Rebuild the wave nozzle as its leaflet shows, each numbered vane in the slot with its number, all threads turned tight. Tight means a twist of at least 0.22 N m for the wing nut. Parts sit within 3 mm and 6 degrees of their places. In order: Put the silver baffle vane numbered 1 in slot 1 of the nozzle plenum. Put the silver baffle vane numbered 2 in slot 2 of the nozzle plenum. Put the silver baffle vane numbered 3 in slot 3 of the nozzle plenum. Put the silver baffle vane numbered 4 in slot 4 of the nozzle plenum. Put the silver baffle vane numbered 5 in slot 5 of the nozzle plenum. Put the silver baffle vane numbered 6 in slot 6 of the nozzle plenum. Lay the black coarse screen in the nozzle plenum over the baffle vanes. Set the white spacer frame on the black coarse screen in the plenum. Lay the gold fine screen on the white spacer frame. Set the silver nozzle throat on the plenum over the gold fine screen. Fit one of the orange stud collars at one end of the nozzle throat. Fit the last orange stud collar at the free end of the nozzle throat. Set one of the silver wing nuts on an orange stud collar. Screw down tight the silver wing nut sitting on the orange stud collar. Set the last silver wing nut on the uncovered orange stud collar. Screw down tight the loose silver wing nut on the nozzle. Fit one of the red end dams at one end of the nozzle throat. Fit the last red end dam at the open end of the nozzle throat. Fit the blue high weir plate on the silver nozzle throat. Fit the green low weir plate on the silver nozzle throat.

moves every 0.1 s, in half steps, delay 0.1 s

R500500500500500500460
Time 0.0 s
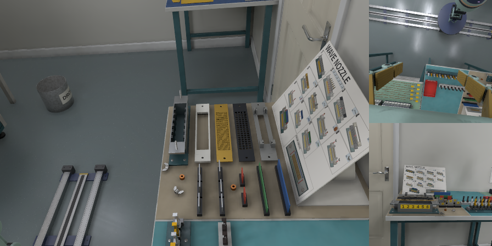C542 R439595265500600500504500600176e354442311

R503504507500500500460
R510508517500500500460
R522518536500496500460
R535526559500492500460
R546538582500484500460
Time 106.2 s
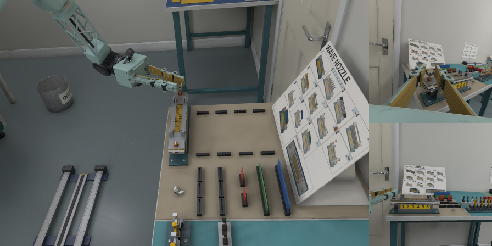C542 R479661480584499446446500416032e378557478

hold
hold
hold
R500502500500500500510
R500502500500500500508
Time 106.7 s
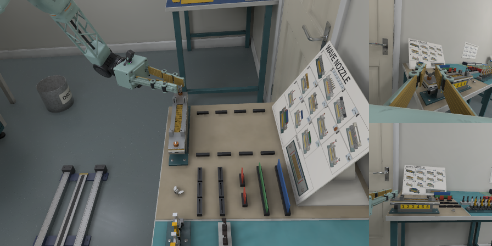C542 R479661480584499446446500416034e378558478

hold
hold
R500494500
R500484500
R500476500501502503500
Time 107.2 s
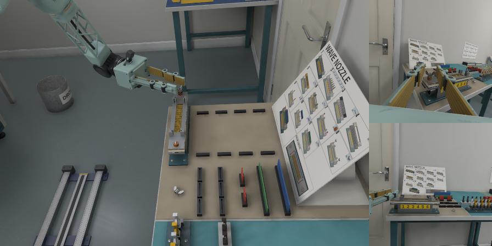C542 R479660480584499446446500416041e378557478

R500476500501508510500
R500480500500518522500
R498484499501528534500
R499486497505536549500
R499486497513542564500
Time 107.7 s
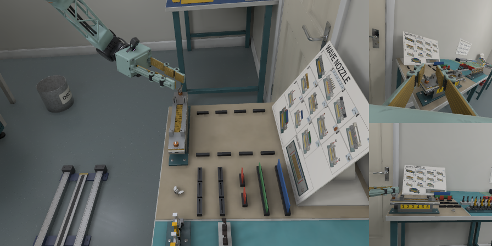C542 R478655480568522430432484429041e379548475

R499484497521540572500
R500486500534534576500
R499486502545528573460
R501494506557520569500
R501504510565514561500
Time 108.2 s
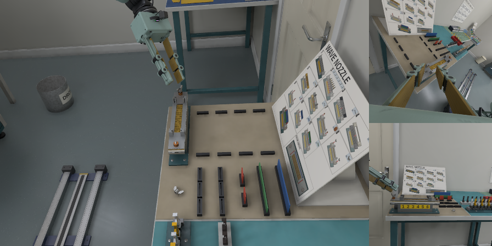C542 R478653481525569432432463437037e392533460

R500512507574508547500
R501518506579506536500
R500514500575504524500
R502510501565502515500
R500510500549502506500
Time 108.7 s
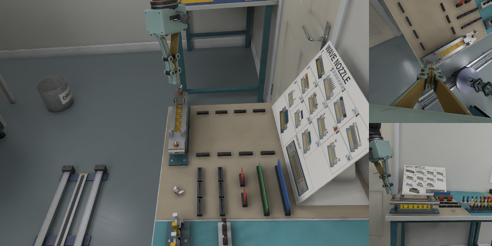C542 R478656483500599486438489423000e402508434

R499510497537502503500
R499514497523502501500
R503514499
R516510508504498501500
R529506514
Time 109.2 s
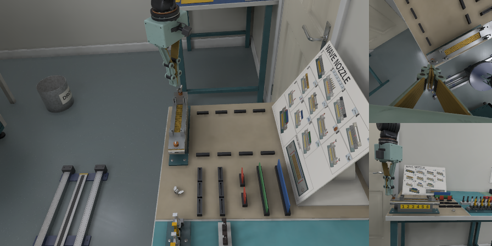C542 R479659483500600500437500422000e404503426

R538502504500496500500
R541502486500496500500
R542502473501494498500
R538500465
R517500461501496498500
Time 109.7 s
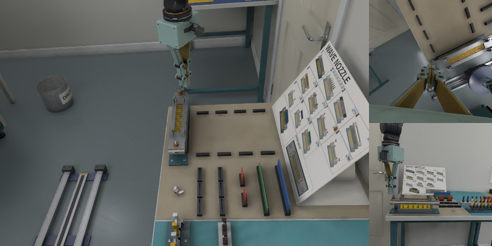C542 R489659479500600500441500420000e410508424

R495500458500496500500
R478500457498494499500
R471500461498494499500
R461502476
R456500502499496502500
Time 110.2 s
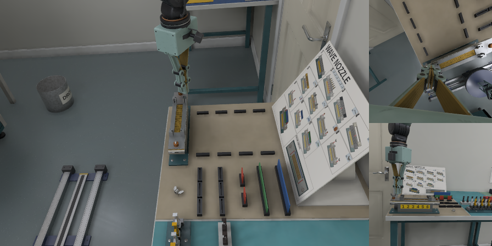C542 R483659471501600501444501417000e407500419

R454502522497494501500
R457502529497494501500
R470498538499494502500
R491498542
R512502544499496502500
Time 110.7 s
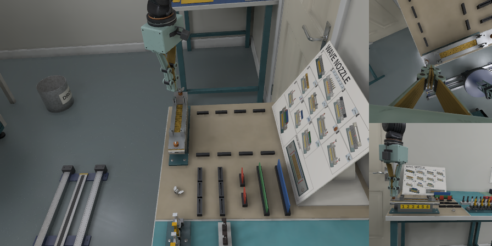C542 R476659479500600500448500415000e403499424

R522502543500494500500
R533502529502494501500
R543506512502494501500
R548502489503496499500
R547500481504494498500
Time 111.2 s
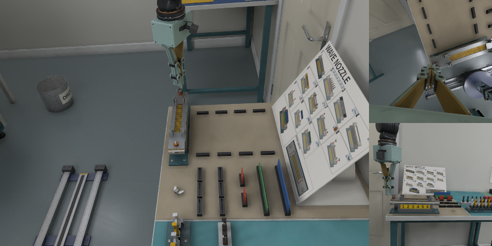C542 R484659483499600499451499413000e407507426

R537500470
R523500462501496498500
R503500456501496498500
R488500456500494500500
R487500469
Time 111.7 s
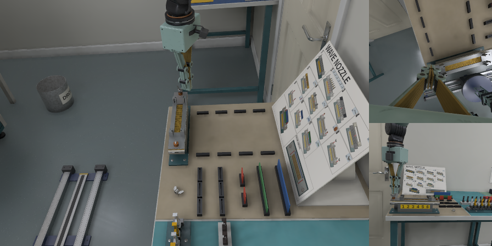C542 R488659474500600501455501411000e410505420

hold
R500500500
hold
hold
hold
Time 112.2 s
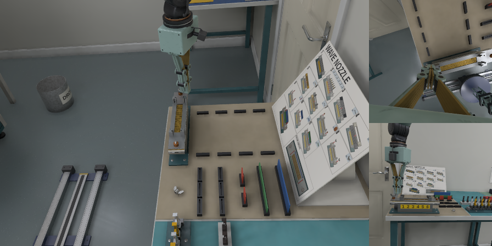C542 R487659472500600500456500410000e409504420

R483500493500498500500
R466500489500496500500
R455498499501496498500
R454500515500496500500
R456502526499494502500
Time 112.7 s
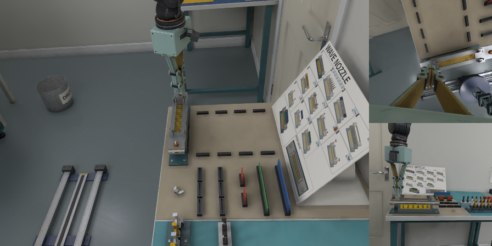C542 R480659472501600501458501409000e405499420

R466500533
R488500540499496502500
R507500543499494502500
R523502542
R530502537502494501500
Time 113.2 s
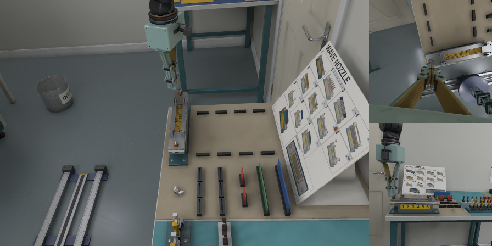C542 R478659481500600499462499408000e404502425

R539506517
R548502493503494499500
R549500480
R544502474501494498500
R523500465501494498500
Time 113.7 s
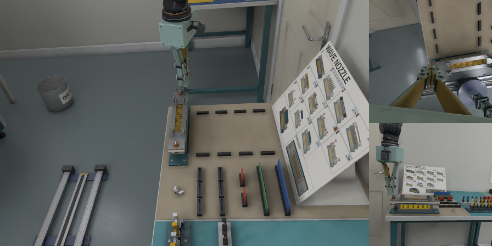C542 R488660481499600500466499406000e410509424

R503500456
R486498452501496498500
R477500456498494499500
R465500474498494499500
R456500497498496499500
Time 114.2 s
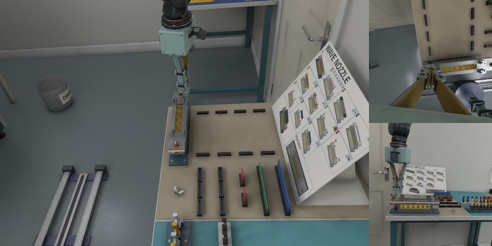C542 R485660471500600501471501404000e408502419

R451500513497496501500
R452500518498494503500
R468498529499494502500
R486498539499496502500
R502502547499496502500
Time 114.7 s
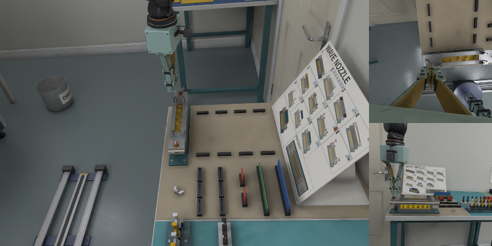C542 R476659477501600500475500403000e403499423

R514504548501496503500
R526504537502494501500
R540506527503492499500
R549502502503494499500
R553498490503494499500
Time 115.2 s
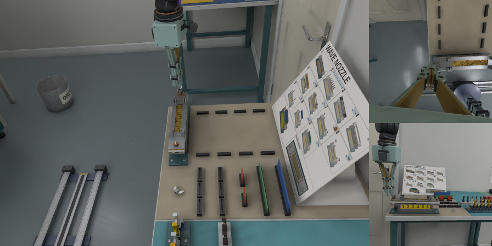C542 R485659483500600499479499402000e406507427

R540502476
R523502465503496499500
R508500455
R496500452
R479500459
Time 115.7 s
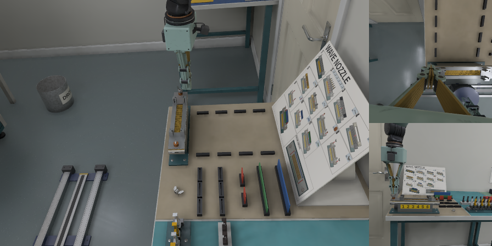C542 R488660474500600501481501402000e410506421

R463500473
R454500493
R451500505
R454500518
R463498526
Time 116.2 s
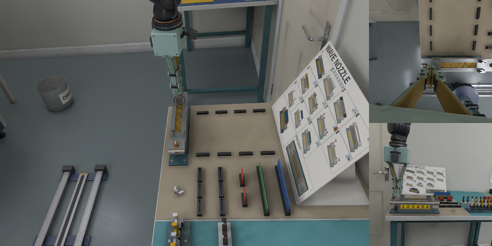C542 R478660473501600501481501402000e404498420

R479500520
R492502509
hold
hold
R502492501
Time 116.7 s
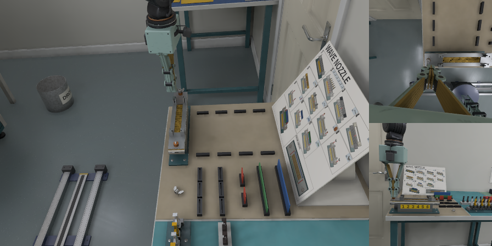C542 R475660476500600500481500402000e403499422

R504484501500498500515
R517484504
R529494507500498500500
R535504509499498502500
R529508507500496500500
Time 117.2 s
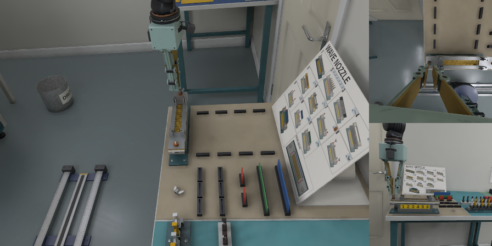C542 R480658477500600500483500401015e405501422

R517510504
R506514502
R502510501
hold
hold
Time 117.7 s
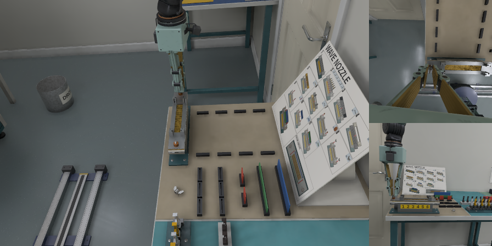C542 R483660478500600500484500401015e407503423

R500500500500500500485
hold
R500500500
hold
hold
hold
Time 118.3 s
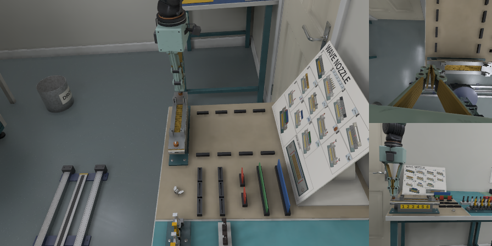C542 R483660478500600500484500401002e407503423

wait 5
R500496500
hold
hold
R500496500500534500500
R500496500500566500500
R500496500500582500500
R500496500500582500500
R500496500500584500500
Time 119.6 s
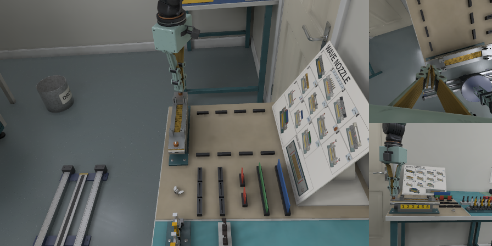C542 R483660478500600500437500422002e407503423

R499496502500584500500
R499496502500582500500
R500496500500582500500
R500496500500582500500
R500496500500582500500
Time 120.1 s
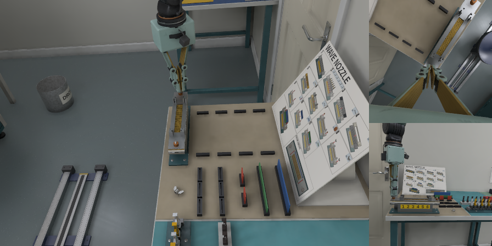C542 R482660478500600500403500478002e407503423

R499496502500574500500
R500496500500564500500
R502496501500558500500
R502496501500558500500
R502496501500560500500
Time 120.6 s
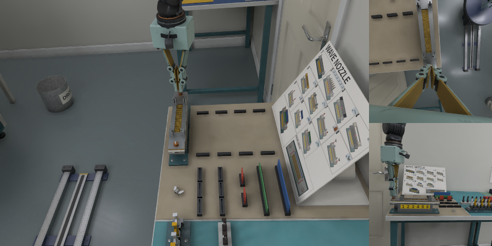C542 R482660478500600500409500542002e407504423

R502496501500560500500
R502496501500560500500
R502496501500560500500
R502496501500560500500
R502496501500558500500
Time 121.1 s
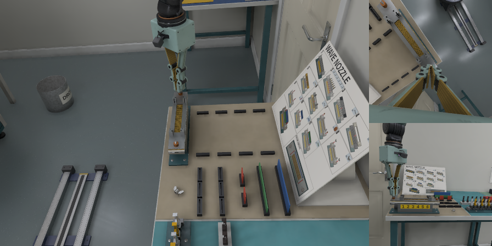C542 R482660478500600500442500581003e407504423

R502496501500546500500
R502496501500532500500
R500500500500492500500
hold
hold
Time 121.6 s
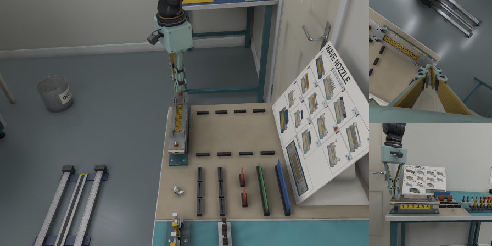C542 R482660478500600500453500588003e407504423

hold
hold
R500500500500510500500
R500500500500518500500
R500500500500516500500
hold
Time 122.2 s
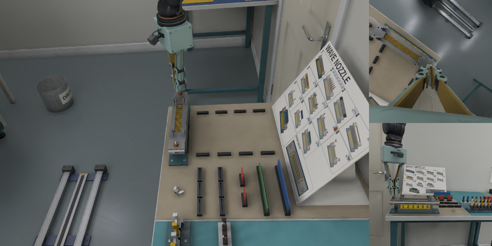C542 R482660478500600500459500591004e407504423

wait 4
R500502500
hold
hold
R500502500500504500510
R500502500500504500507
hold
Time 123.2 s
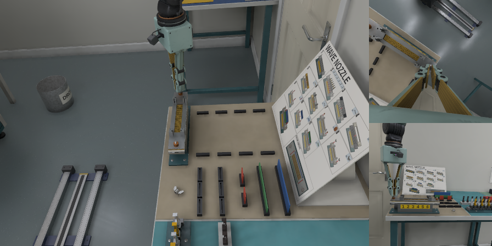C542 R482660478500600500460500591016e407504423

hold
R500492500
R500478500
R499470487500506500531
R499470466499512502500
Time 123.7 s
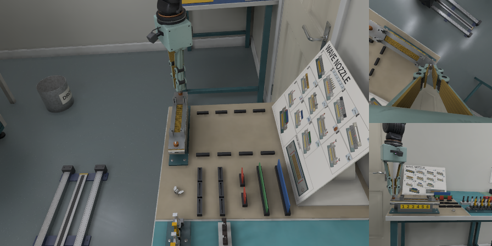C542 R482656476500600500463500593019e406501422

R500480435495530504500
R502488407491554506500
R500496392486572507500
R500502385481582507500
R499502386478586504500
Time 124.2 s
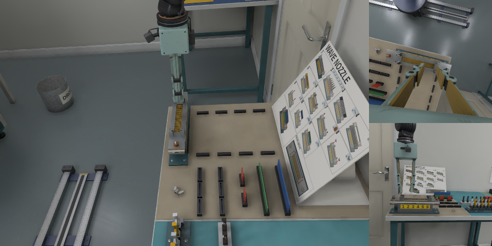C542 R482654451493599492517509598044e408496411

R499500386476586503500
R501500387474586502500
R501500387474586499500
R499500386471586497500
R499498386467584495500
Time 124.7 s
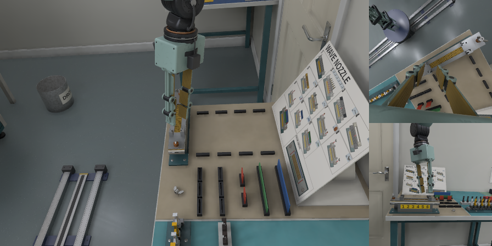C542 R482654422484597481580524555044e414495401

R501502387467584492500
R501502390465582491500
R500504392465580488500
R501514405463578487500
R499526415462576484500
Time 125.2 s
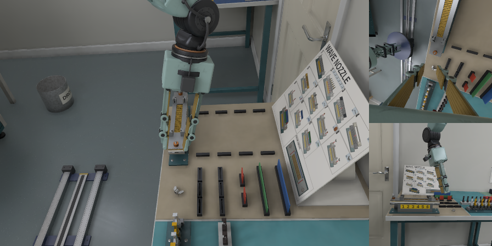C542 R481655398475593471597522488044e420498391

R500540435462570484500
R501552452465564484500
R501566469472548488500
R501576481479532491500
R499564490487516494500
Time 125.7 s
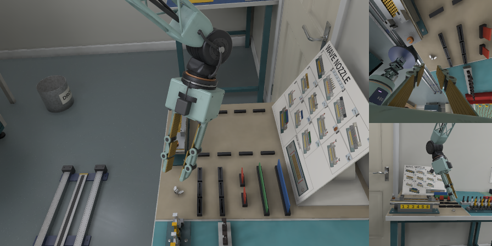C542 R481669386468587463579503439044e430512390

R499546497
R500524500
R499516502
R500508500
R500504500
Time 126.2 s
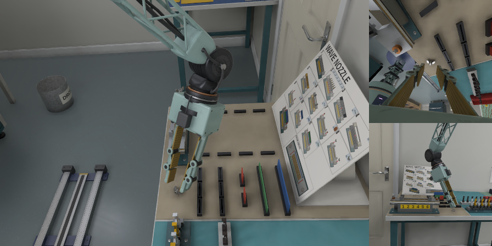C542 R481676386468586461578500437044e432517392

hold
hold
hold
R498514499
R498528499
R497534498
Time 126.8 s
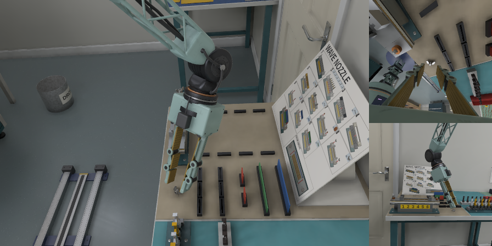C542 R481679386469587461578500437044e433519392

R497528501
R497516501
hold
hold
R500500500501500498460
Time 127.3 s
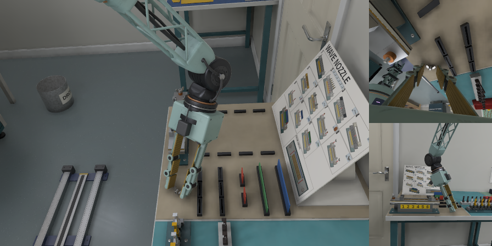C542 R480683386468586461578500437044e434521392

R500500500500500500460
R500498500500500500460
R503500499500500500462
hold
hold
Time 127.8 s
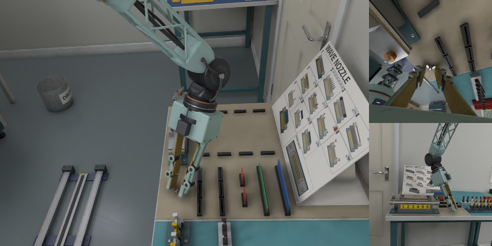C542 R481683386469587461578500437033e434521392

hold
hold
R500488500
R500474500502500501500
R499458502509496508500
R497452501518492519500
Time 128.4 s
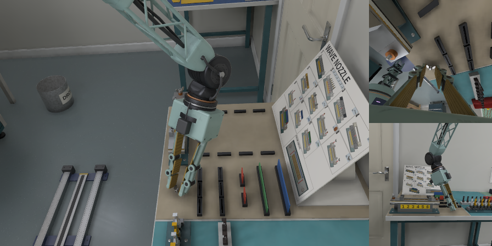C542 R481679386469587462578501438033e432518391

R500452500532488531500
R500452500544484539500
R501454503557480541500
R498452506566478537500
R501454510574478530500
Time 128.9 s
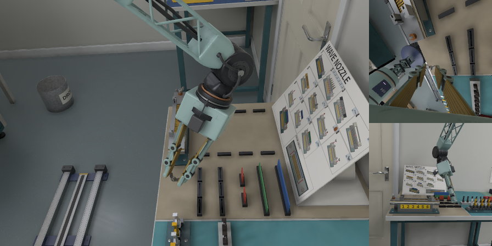C542 R480667386450585485581540458033e437518376

R502460516579480522500
R502468523585482514500
R502474530588484506500
R503482536587486496500
R504488541587490486500
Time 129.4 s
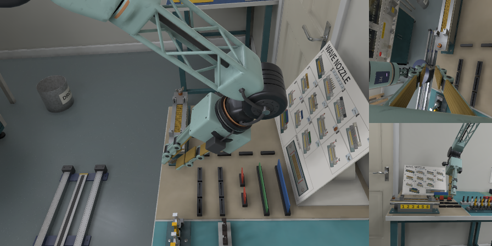C542 R481658392439574529579560512033e442521356

R505492547582494478500
R507496548577498472500
R507498543564500469500
R506500538556502467500
R504502534543504471500
